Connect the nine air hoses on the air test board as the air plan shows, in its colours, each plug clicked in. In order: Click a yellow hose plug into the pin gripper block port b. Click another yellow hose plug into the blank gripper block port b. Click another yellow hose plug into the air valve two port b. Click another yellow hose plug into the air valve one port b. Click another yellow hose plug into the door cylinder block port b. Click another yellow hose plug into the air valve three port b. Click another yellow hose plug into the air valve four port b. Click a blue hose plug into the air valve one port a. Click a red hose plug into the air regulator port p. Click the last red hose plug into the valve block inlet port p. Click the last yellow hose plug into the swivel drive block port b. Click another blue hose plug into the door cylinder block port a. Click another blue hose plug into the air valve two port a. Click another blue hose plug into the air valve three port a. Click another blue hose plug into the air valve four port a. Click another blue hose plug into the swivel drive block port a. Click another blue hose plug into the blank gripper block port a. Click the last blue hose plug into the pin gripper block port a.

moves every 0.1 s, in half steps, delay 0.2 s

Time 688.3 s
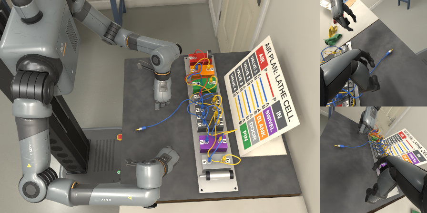C558 R495755346500600500554500584039t517508615i527584617m506544575r487540566e399717318 L486762418484597518487479597013t518475607i526434609m506457575r487460566e437731496

L467534459483482529500e486508493
L469538463483484529500
L467540465485484527500
L469544467491488518500
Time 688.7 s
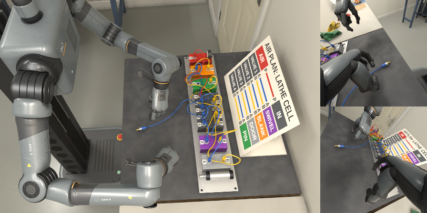C558 R495755346500600500554500584039t517508615i527584617m506544575r487540566e399716318 L478770409461592504478487597014t518475607i526433609m506457575r487460566e434733493

L471546471494494510500
L477538479
L486528487
L492516492
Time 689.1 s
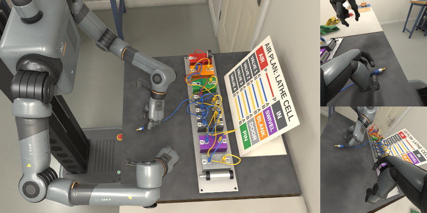C558 R495755346500600500554500584039t517508615i527584617m506544575r487540566e399716318 L472779402452588497474489596014t518475607i526433609m506457575r487460566e429736489

hold
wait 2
L500502500
L502504496
L502508494
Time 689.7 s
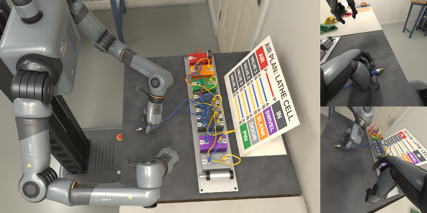C558 R495755346500600500554500584039t517508615i527584617m506544575r487540566e399716318 L471781401453588497474490596014t518475607i526433609m506457575r487460566e428736489

L500508494
L500510496
L500510498
L500510500
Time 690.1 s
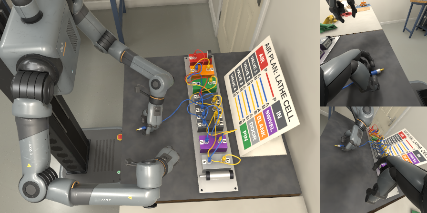C558 R495755346500600500554500584039t517508615i527584617m506544575r487540566e399716318 L471783400453588497474490596014t518475607i526433609m506457575r487460566e429736487

L500510500
L500512500
L500512500
L500510500
